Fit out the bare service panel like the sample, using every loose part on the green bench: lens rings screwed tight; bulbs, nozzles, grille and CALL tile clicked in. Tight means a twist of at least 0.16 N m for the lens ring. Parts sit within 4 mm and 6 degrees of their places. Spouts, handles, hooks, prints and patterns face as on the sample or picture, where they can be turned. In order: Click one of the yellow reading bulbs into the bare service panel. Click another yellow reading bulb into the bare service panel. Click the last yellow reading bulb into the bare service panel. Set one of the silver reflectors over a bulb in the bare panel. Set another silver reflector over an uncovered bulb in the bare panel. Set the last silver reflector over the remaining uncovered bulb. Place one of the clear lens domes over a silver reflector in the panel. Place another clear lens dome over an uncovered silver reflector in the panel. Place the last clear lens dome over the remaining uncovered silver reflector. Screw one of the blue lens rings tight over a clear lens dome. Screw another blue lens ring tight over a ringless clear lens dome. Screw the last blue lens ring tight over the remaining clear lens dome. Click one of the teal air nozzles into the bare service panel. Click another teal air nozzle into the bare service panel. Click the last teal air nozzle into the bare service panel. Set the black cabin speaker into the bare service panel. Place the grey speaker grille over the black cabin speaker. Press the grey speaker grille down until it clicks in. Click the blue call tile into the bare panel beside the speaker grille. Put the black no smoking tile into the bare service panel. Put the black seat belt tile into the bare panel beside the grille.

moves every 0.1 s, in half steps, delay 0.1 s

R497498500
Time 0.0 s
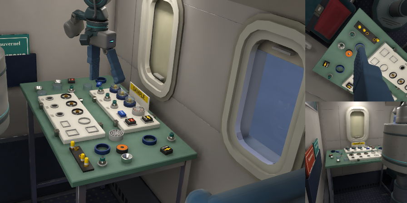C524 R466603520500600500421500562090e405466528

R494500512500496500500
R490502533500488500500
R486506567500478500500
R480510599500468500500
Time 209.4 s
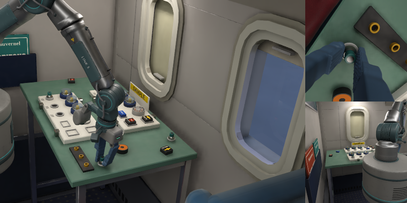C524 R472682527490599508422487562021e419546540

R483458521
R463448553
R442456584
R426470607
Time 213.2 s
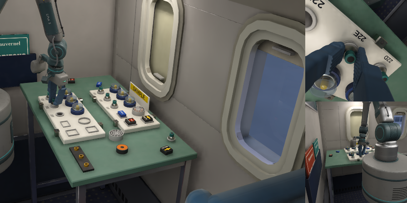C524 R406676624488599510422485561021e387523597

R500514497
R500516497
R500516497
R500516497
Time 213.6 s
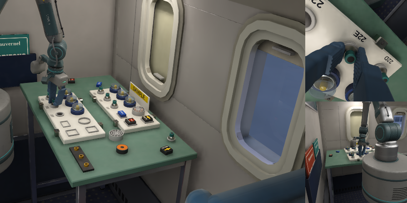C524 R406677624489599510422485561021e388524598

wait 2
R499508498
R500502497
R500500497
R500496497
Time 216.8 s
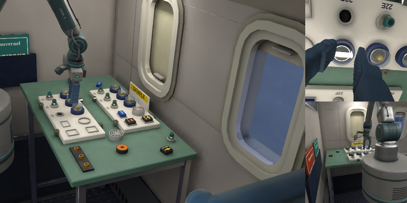C524 R435666614492599506479492598034e393523587

R609508460490576497500
R610506461490576496500
R610508461491576495500
R612508461492576494500
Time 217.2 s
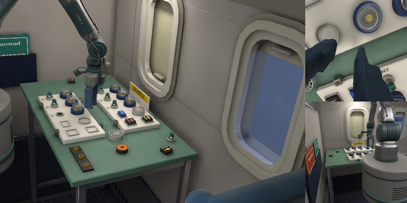C524 R457667606496600503532499595034e404530584

R611508459493576494500
R611506460494576494500
R609506462494578492500
R610508463494576492500
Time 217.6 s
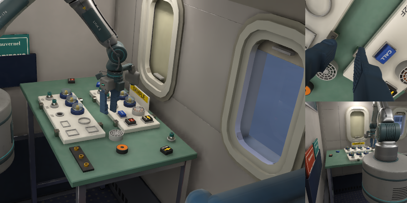C524 R480669597499600500575501566034e415539581

R611508464496576492500
R611508462496576491500
R611506461498576488500
R609506462499576489500
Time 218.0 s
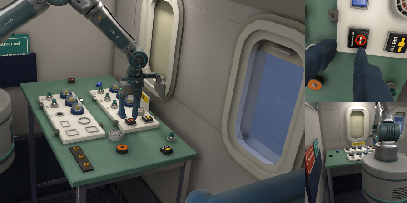C524 R502671589502600497598498518034e426551578

R609506461499576488500
R610508464498576488500
R608508464498574488500
R603508466501570487500
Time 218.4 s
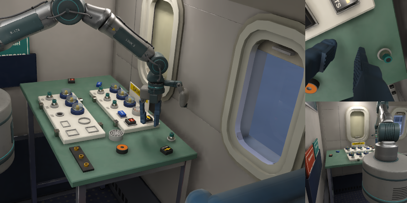C524 R524672581506600493594492466034e436568575

R582506473502556488500
R559506482501540490500
R530502493501522494500
hold
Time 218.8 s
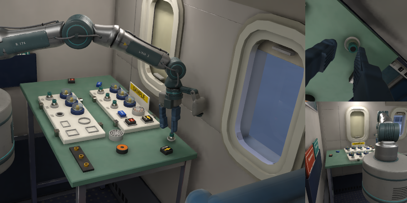C524 R539674576510599491575487435034e442584573

R497496503499500498500
hold
hold
R497506500
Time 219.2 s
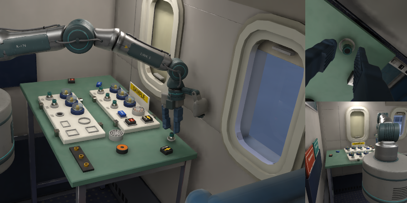C524 R540674576510599491574487434034e442584573

R496516498
R496528498
R494532500
R494528502
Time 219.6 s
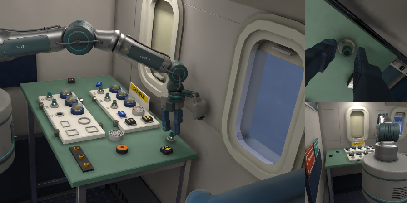C524 R540678576510599491574487434034e442587573

R494518502500500500492
R494508502
R494504502
R494498502
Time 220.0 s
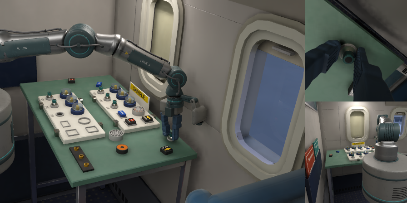C524 R540682576510599491574487434026e443589573

hold
hold
R497498500500500500489
hold
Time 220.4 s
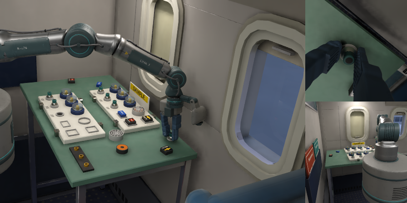C524 R539682576510599491574487434026e443588574

hold
hold
R496496501
hold
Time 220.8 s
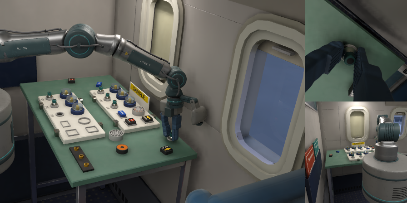C524 R539682576510599491574487434023e443589574

hold
hold
hold
R493494501
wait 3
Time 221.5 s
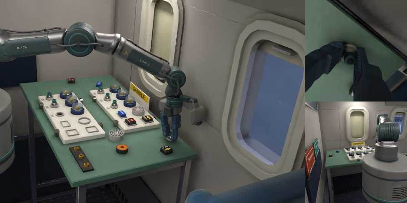C524 R539682576509599491574487434023e442588574

R493476501500498500500
R484454503500492500500
R454438511500470503500
R420444517498448507500
R396458525497430510500
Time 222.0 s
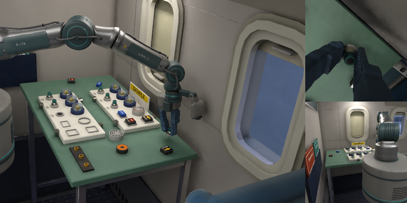C524 R534674578510599492582488445023e437571574

R388474527499424510500
R385488526501422513500
R387492525501422512500
R387494527501422510500
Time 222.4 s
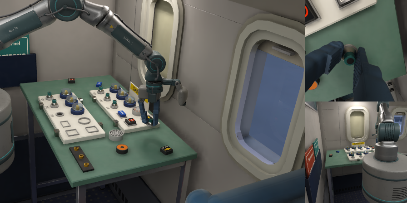C524 R512670582507600495600493494023e427552575

R386492527502422510500
R385492526503422508500
R387492526504422509500
R388492527503422508500
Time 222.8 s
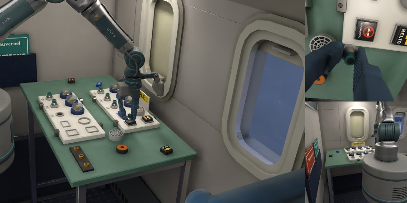C524 R490669588504600499589498546023e416539577

R387492527503422507500
R388492527505422507500
R387492525505422506500
R389492526506422505500
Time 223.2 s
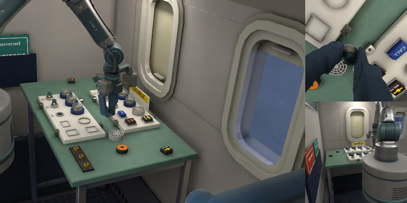C524 R468668593500600502552499586023e406530579

R388492526506422504500
R388492526508422504500
R389492527509422502500
R389494525510422503500
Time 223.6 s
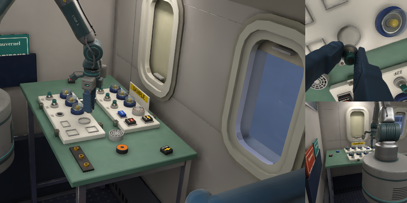C524 R446667598496600505500495600023e395523580

R388496526510422503500
R390504526510424500500
R396514524511430500500
R424528517509448500500
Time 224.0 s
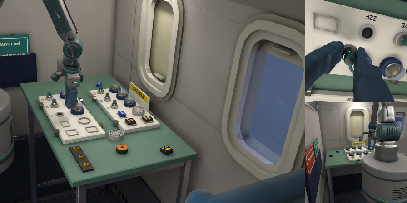C524 R424667603493599508449490585023e387519582

R456534508504468501500
R483526502502486501500
hold
R499498499
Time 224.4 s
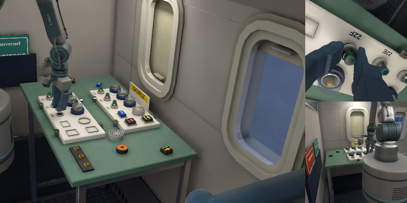C524 R416673605491599509433487573023e390521585

hold
hold
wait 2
R500500500
hold
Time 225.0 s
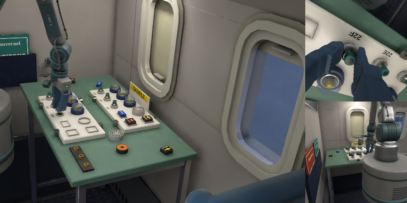C524 R416673605491599510433487573023e390521585

R500500500
hold
hold
R499500499506500503490
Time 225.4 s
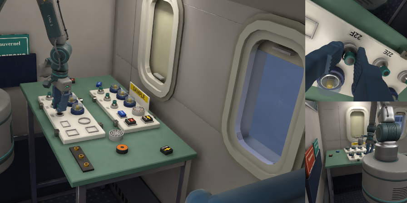C524 R416673605491599510433487573023e390521585

R501504499509500502500
R501508499509500502500
R499508499
R497510500501500499500
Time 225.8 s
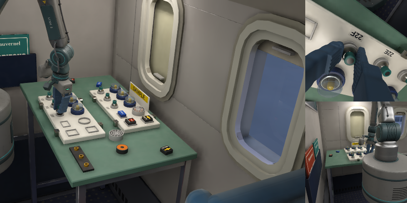C524 R416675605489598514433482572022e393522584

R497510500
R499510499
R499508499
R497510497
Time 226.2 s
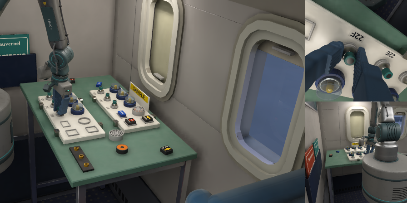C524 R416676605490598515433483572022e394523584

R497512497
R497512497
R497514497
hold
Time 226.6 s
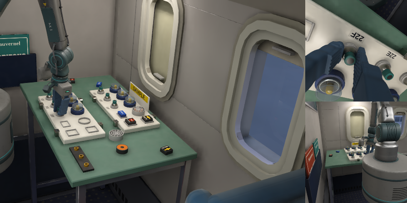C524 R416677605490598515433483572022e395524585

hold
R497506497
R497502497
R497498497
R497496497
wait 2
R499498499
hold
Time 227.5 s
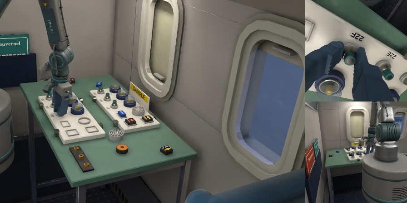C524 R416677605490598515433483572022e395524585

hold
hold
R499498499500500500510
R497498497500500500506
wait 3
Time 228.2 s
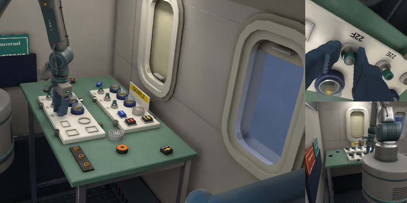C524 R416677605490598515433483572029e395524585

R499498499
R497496500
hold
hold
R497498500
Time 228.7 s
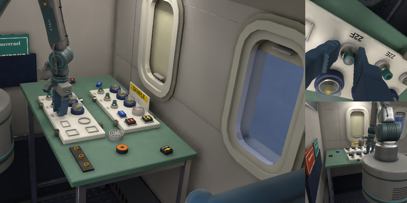C524 R416677605490598514433483572029e394523585

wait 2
R499480499
R503458497500500500527
R516438488
R537436472
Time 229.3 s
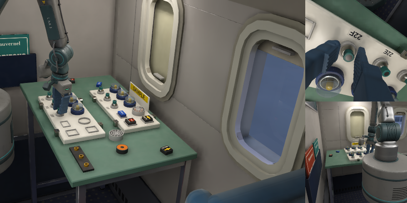C524 R416672605490598514433483572034e388519582

R567460451
R588490434497500500500
R600514426
R602520425496500499500
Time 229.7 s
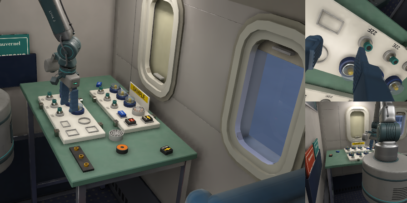C524 R430665595490599514433483572056e392521574

R600522424
R600520424497500497500
R602520425497500497500
R600522427496500496500
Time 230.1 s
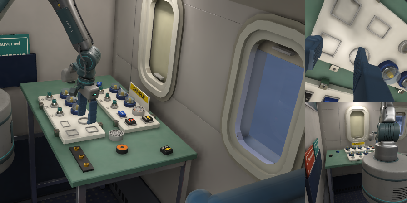C524 R451669580490599513433484573056e405528567

R600522426
R600522426496500499500
R599520428496500499500
R591520434
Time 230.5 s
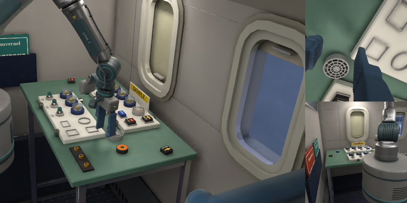C524 R471674565490599511433486573056e417539560

R570518448497500497500
R548514463
R523506483
R507500495
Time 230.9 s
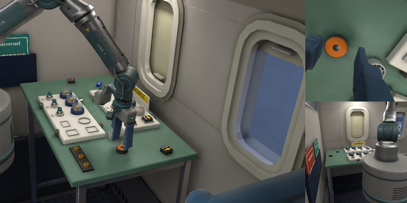C524 R485677555491599509433487573056e423546556

hold
hold
hold
hold
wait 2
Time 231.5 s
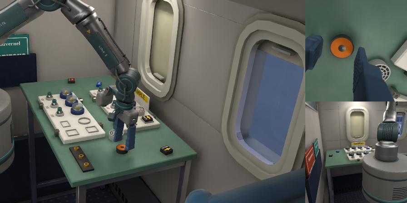C524 R485677555491599509433488573056e423546556

R497502500
R497508500
R497516500
R499518501499500499494
R500518500
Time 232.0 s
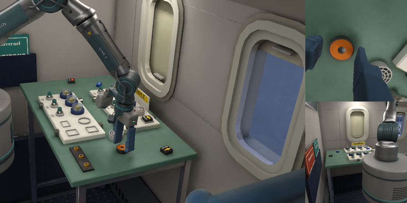C524 R485680554491599509433488573056e424548556

R500512497
R500506497
hold
hold
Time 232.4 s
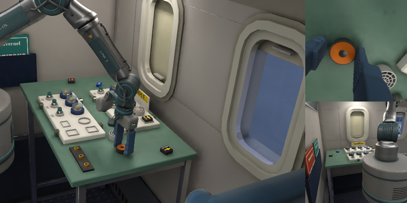C524 R485683554492599508433488573050e425550555

R497496500501500499490
hold
hold
hold
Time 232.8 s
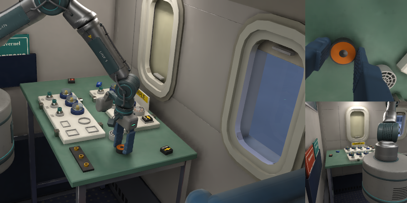C524 R485683554492599509433488573044e425549555

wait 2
R493478507
R482458516499500501500
R456446544497500503500
R426452571497500506500
R408466592497500506500
